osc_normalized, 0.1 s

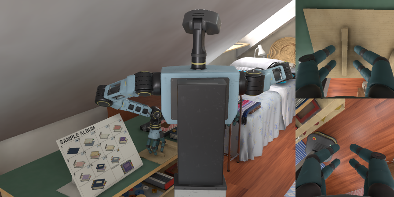R 473 -213 141, 0 0 -100, 42 -91 0, 20, tips 19 -18 131, 19 18 131, -19 18 131, -19 -18 131. L 335 210 28, -1 0 -100, 82 -57 -1, 38, tips 19 27 131, 19 -27 131, -19 -27 131, -19 27 131. Base. Camera -1360 99 850, 95 8 -29, 8 -100 -3

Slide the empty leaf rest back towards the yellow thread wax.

[0.000, 0.000, 0.000, 0.000, 0.000, 0.000, 0.64, 0.000, 0.000, 0.000, 0.000, 0.000, 0.000, 0.000, 0.000, 0.000, 0.000, 0.000, 0.000, 0.000, 0.000, 0.000, 0.000, 0.000, 0.000, 0.32, 0.000, 0.000, 0.000, 0.000, 0.000, 0.000, 0.000, 0.000, 0.000, 0.000, 0.000, 0.000, 0.000, 0.000, 0.000]
